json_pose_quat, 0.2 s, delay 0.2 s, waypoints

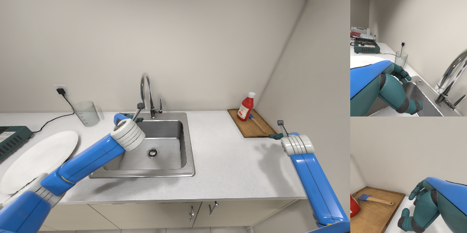R 550 -555 1010, 74 1 -67, 2 -100 0, 14, tips 17 26 107, 17 68 108, 6 44 74. L 582 160 1133, 80 -26 -54, -31 -95 0, 57, tips 15 -11 124, 21 -82 125, 4 -83 125. Base. Head -3 38. Camera 139 -6 1479, 79 -4 -62, -5 -100 0
{"right": {"position": [0.550, -0.555, 1.010], "rotation": [0.003, -0.914, -0.008, -0.407], "gripper": 0.014, "thumb": [0.017, 0.026, 0.107], "index": [0.017, 0.068, 0.108], "middle": [0.006, 0.044, 0.074]}, "left": {"position": [0.582, 0.160, 1.133], "rotation": [0.074, 0.868, -0.139, 0.472], "gripper": 0.057, "thumb": [0.015, -0.011, 0.124], "index": [0.021, -0.082, 0.125], "middle": [0.004, -0.083, 0.125]}, "base": [0.000, 0.000, 0.000], "head": [-0.052, 0.661]}

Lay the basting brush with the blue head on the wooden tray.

{"done": true}
